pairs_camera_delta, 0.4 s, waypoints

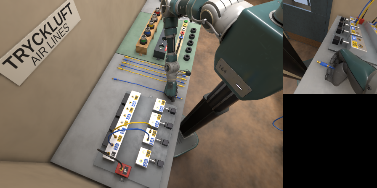R 234 24 932, 38 50 78, -38 85 -37, 6, tips 17 31 107, 18 61 106, 6 43 74, -10 40 66, -21 39 59. Base. Camera 821, 2 -48 -88

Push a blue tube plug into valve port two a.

position x=+1 y=+0 z=+3 rotation rx=+0.4 ry=+0.0 rz=-0.1 grip=-6 thumb thumb_x=+0 thumb_y=+5 thumb_z=+0 index index_x=+0 index_y=-3 index_z=+2 middle middle_x=+0 middle_y=+0 middle_z=+0 ring ring_x=+0 ring_y=+0 ring_z=+0 little little_x=+0 little_y=+0 little_z=+0 | base forward=+0 left=+0 turn_left=+0.0
